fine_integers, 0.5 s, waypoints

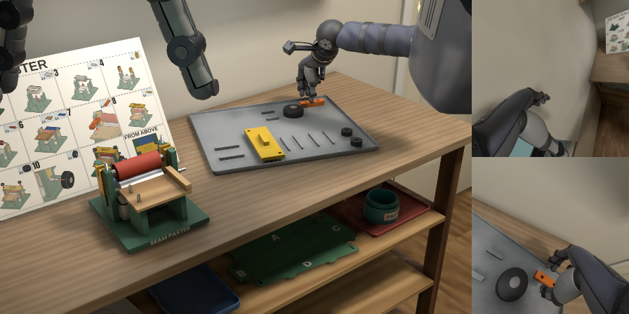R 273 -664 38, 0 0 -100, 35 -94 0, 34, tips 15 23 124, 24 71 125, 7 71 125, -10 40 66, -21 39 60. L 397 464 514, 0 0 -100, -100 0 0, 96, tips 15 12 123, 21 -106 124, 4 -106 125, -13 -107 122, -28 -104 102. Base. Camera 282 738 619, 12 -87 -48, -99 -12 -4
27251,-66425,3817,30876,5658,-18,3353,1531,2253,12400,2351,7093,12505,662,7120,12497,-986,4007,6604,-2107,3910,5956,39708,46357,51436,22208,-22212,-2,9600,1500,1198,12308,2111,-10567,12423,397,-10620,12530,-1256,-10691,12154,-2816,-10437,10222,0,0,0

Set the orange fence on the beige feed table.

27234,-66382,2109,30872,5662,-16,3346,1543,2233,12402,2349,7098,12503,659,7126,12494,-994,4052,6551,-2080,3885,5927,39696,46367,51440,22210,-22214,-1,9600,1500,1197,12309,2111,-10565,12424,397,-10619,12530,-1256,-10691,12154,-2816,-10436,10223,-23,-2,0
